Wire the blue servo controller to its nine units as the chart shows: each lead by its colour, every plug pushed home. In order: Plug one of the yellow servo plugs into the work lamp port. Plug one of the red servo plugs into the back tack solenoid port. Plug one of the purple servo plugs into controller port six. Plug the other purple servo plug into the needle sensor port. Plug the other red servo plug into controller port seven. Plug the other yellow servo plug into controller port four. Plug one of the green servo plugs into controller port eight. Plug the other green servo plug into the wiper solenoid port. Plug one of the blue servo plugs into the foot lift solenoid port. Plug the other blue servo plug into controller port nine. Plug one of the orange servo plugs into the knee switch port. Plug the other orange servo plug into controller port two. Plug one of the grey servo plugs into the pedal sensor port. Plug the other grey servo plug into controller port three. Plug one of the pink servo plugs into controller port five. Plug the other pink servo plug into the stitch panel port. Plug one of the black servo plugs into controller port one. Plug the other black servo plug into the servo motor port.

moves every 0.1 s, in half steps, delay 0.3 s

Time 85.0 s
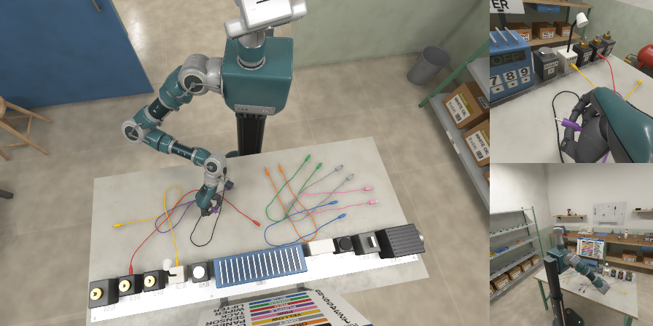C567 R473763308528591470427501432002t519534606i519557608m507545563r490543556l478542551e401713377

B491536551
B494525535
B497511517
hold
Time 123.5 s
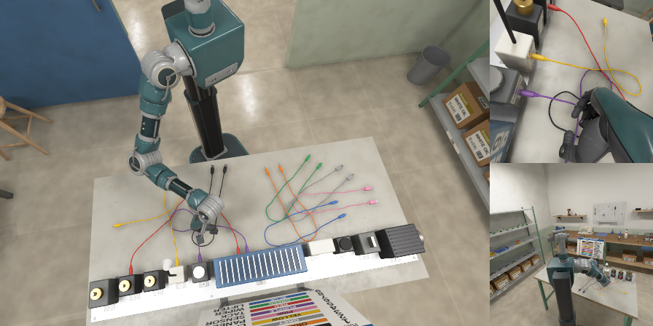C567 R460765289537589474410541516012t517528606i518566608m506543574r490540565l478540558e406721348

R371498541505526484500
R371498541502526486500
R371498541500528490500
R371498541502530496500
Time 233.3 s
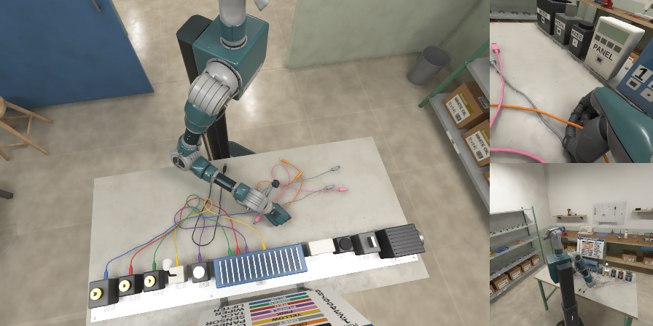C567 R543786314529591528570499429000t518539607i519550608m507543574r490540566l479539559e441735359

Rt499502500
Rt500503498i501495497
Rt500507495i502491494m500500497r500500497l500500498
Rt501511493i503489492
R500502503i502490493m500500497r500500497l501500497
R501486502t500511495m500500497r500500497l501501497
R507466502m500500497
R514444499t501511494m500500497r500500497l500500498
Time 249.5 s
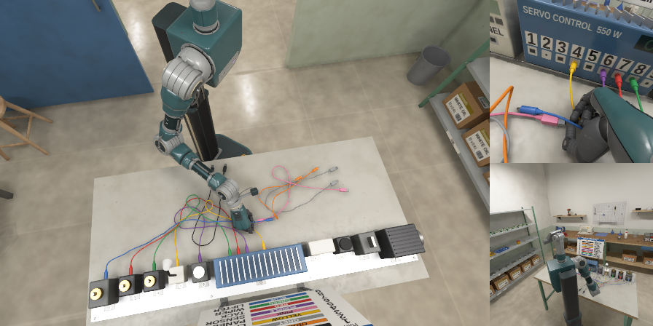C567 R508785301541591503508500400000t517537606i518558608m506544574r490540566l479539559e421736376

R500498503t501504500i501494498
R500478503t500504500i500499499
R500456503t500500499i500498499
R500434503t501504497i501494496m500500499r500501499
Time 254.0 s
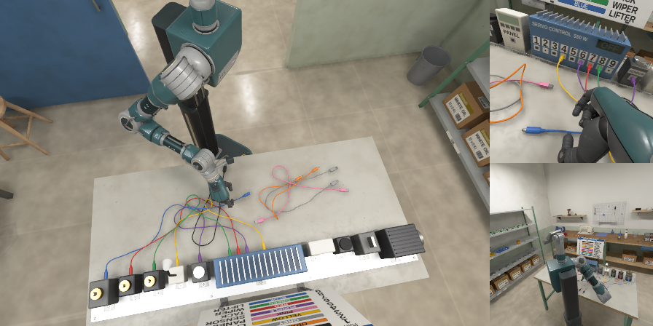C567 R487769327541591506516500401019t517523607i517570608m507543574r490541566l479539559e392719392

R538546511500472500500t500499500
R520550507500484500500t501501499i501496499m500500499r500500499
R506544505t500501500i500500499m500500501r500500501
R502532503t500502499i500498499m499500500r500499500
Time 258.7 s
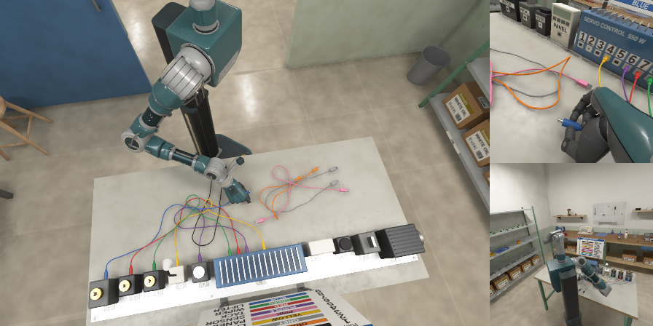C567 R501778331534592519543503410001t518534606i518557608m507544563r490541557l479541552e396721373

R477466465520542517500t501507496i502492495e535520474
R477468465518544514500t501509496i502491495e537518475
R475470463517546510500t501510495i502490495e536518478
R475472463518548507500
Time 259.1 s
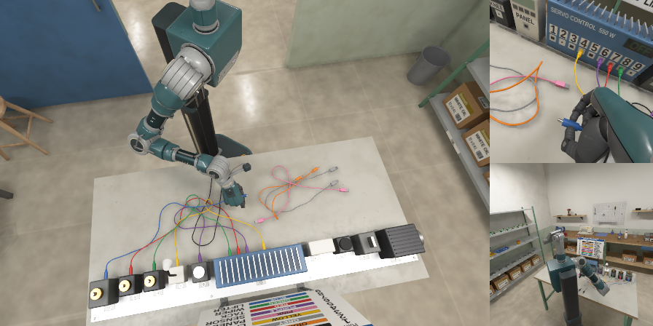C567 R497769325528593523515519403002t518534606i518557608m507545562r490543556l478542551e402725371

R474474462515548506500t501511495i501490495
R474482462511548504500
R474490462507550500500
R473500463503552498500t502509496i502491496
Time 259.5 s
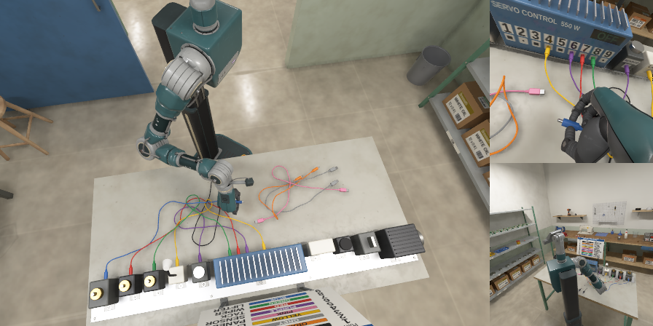C567 R491762317530592525482531407001t518534606i519556607m507545562r490543556l478542551e410729367

R473510463499552498500t501505497i501494497
R473520463493552500500t501504498i501495498e524512512
R474524462491552502500e524512515
R474528465488554501500t501505498i501494497e529514516
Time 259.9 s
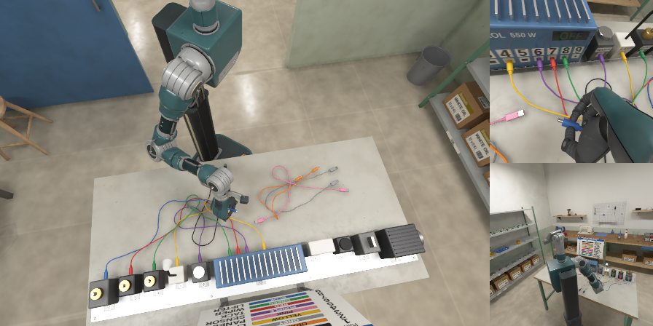C567 R486760309538591519451537421001t518535606i519556608m507545562r490543556l478542551e417733367

R475526466485554504500i501495497
R475524466484552505500t500506497i501494496
R477522465482550506500t500507496i501493496
R481520467483548508500t500506497i501494497
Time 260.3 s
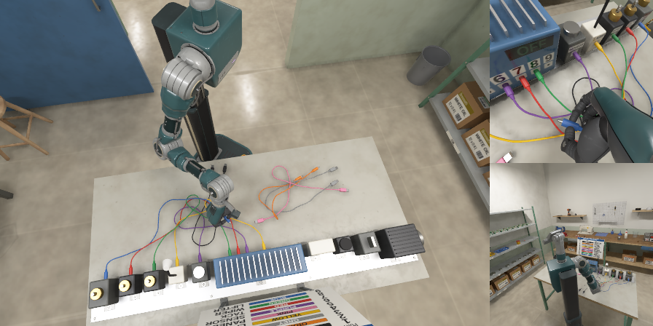C567 R481765300541591499424533444002t518534606i519557608m507545562r490543556l478542551e422736371

R483518470484542509500t501507497i501493497e536506491
R487520470488532507500t501508496i501492496
R491522467491524504500t501505498i501495497
R497522472495514504500
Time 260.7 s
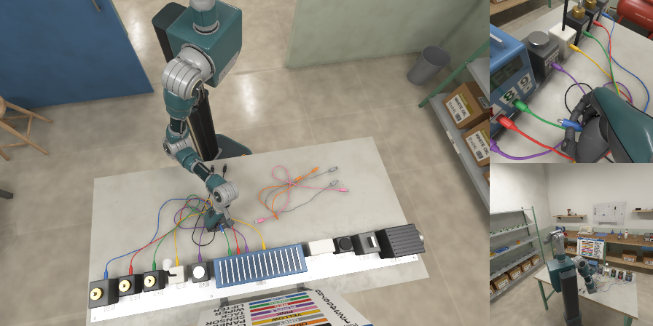C567 R475770291532591474408525471002t518534606i519556608m507545562r490543556l478542551e431739373

R501518482
R501510492
hold
hold
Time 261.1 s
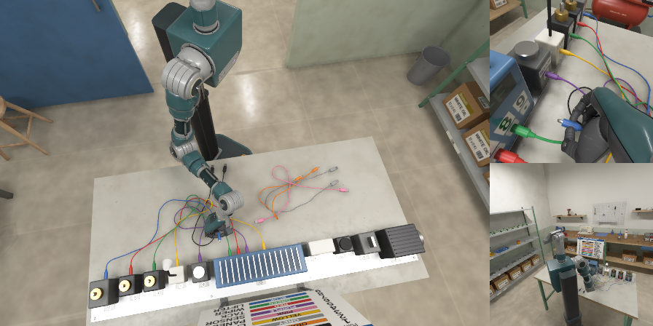C567 R473775284523590463403520487002t518534606i518557608m507545562r490543556l478542551e436739370

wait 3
R497498502
hold
hold
R500498503
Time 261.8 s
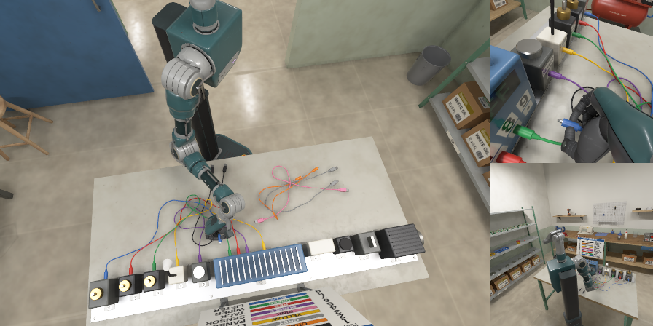C567 R474776283523590463403519487002t518534606i518557608m507545562r490543556l478542551e437739369

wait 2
R501498494
R502496483
R504496475
R504496472
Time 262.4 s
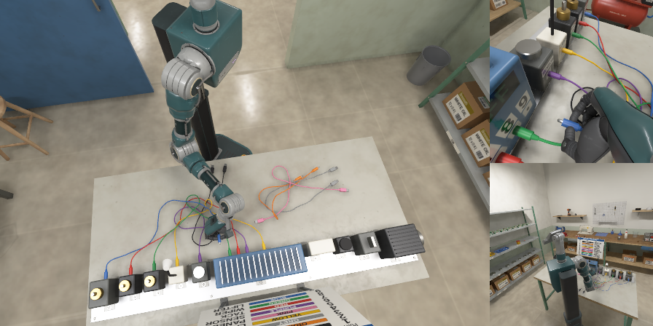C567 R473776283523590463403519487002t518534606i518557608m507545562r490543556l478542551e437739369

R504498472
R506496471
R504496472
R504496472
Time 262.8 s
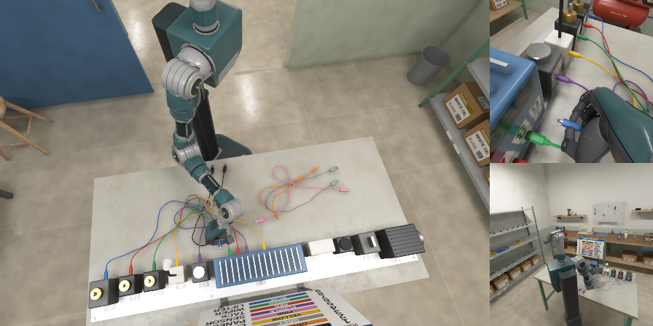C567 R474776277523590463403519487002t518534606i518557608m507545562r490543556l478542551e439739365

R503498480
R502498489
R501498494
R501498494
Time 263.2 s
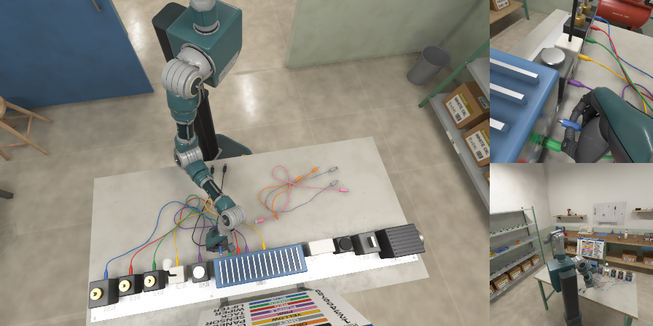C567 R475775271523590463403519487002t518534606i518557608m507545562r490543556l478542551e442737360

R502498496
R502498496
Rt501506497i501494497
Rt501507496i501493496
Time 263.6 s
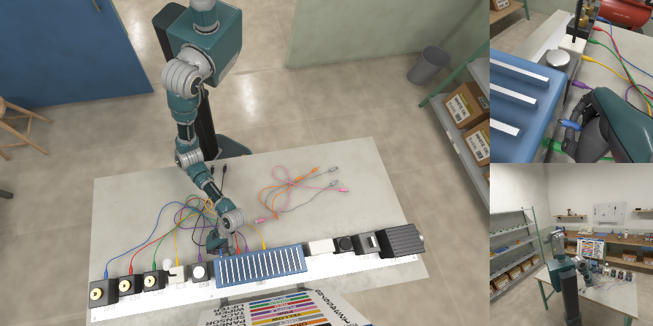C567 R475775269523590463403519487002t518534606i518557608m507545562r490543556l478542551e443737358

Rt502508496i502492496
Rt502509496i502491495
Rt502512494i502488493m500500501
Rt503519489i503482488r500500501l500500501
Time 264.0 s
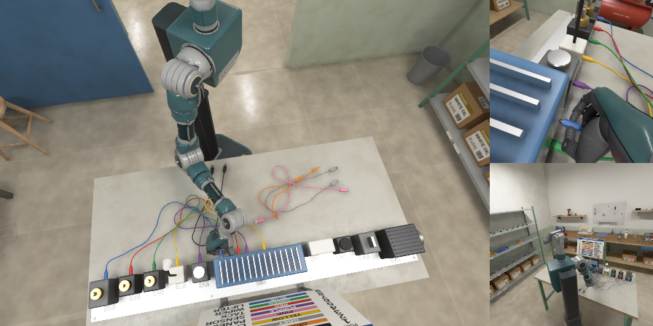C567 R476775269523590463403519487001t518534606i519557608m507545562r490543556l478542551e443737358

R503500500t503520488i502480486
R505498496t503521487i500479484e497496490
R505500494i503479485r500500499
R503498490m500500499l501500499
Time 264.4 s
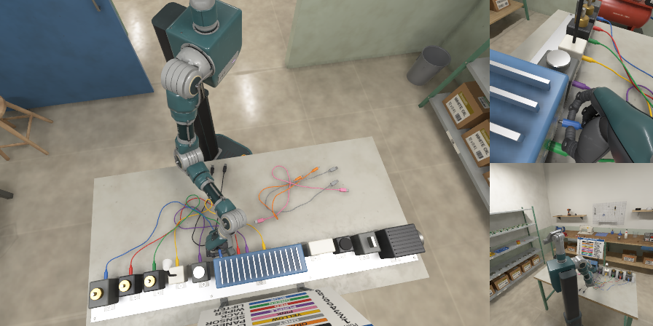C567 R475775268523590463403519487001t517535606i521557608m507545563r490543556l478542551e443737358

R505498486t505520488
R506498485
R505498484
R506498481
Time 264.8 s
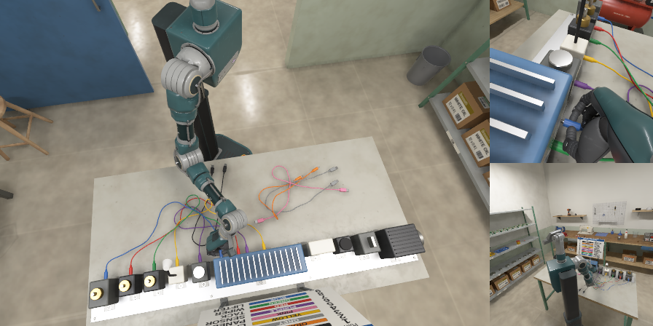C567 R476775268523590463403519487000t516535605i519557608m507545563r490543556l478542551e443736357

R507496480
R506496485
Rt504520488
hold
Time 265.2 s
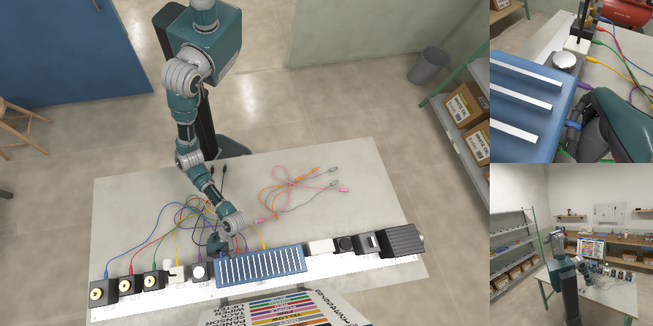C567 R476776266523590464403519487000t516536605i519557608m507545562r490543556l478542551e444736355

hold
R505498494
R502498499
R501498504
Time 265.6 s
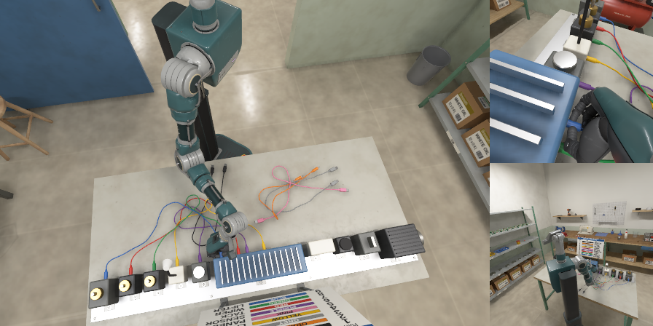C567 R476775266523590464403519488000t515536605i519557608m507545562r490543556l478542551e444735355

R500500507t504515492i503484490
R500500507t501506497i501494497
Rt499500500i500501500
Rt499499500
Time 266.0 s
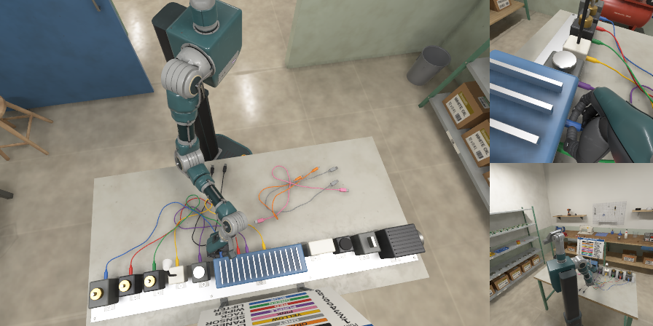C567 R476776266523590463403519487000t516536606i519557608m507545562r490543556l478542551e444736356

Rt499498500i500501500
Rt499497500i499501500
Rt499495501i499503499
Rt499495501i499504499
Rt499496500i500502500
